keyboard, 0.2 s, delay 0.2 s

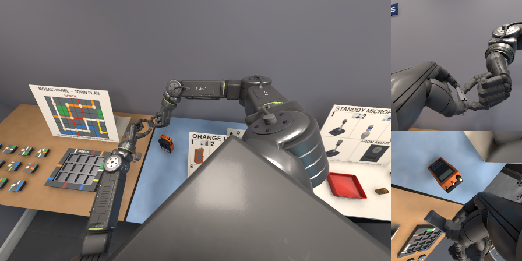R -198 528 378, -91 41 -9, 36 65 -67, 8, tips 13 24 104, 13 51 105, 6 38 52, -9 34 48, -18 34 44. L -213 513 357, 55 46 70, 34 64 -69, 15, tips 13 -20 104, 13 -59 105, 5 -37 63, -8 -34 55, -18 -33 50. Base. Head -45 57. Camera 737, 0 84 54, 100 0 0

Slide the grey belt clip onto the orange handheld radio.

R> x8 L> x6 index 0 6 -1 middle 0 0 -1
